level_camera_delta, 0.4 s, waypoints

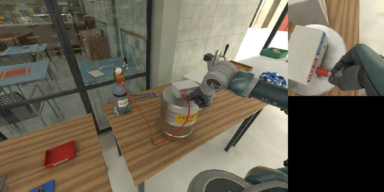R 213 353 465, -54 72 43, 84 48 26, 0, tips 15 38 125, 16 56 126, 6 43 74, -10 40 66, -21 39 60. Base. Head -44 36. Camera 667, 0 59 81, 100 0 0

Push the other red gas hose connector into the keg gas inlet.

R498500504500500500501t501512496i502491497m500500498r500500498l500500498 B500500500
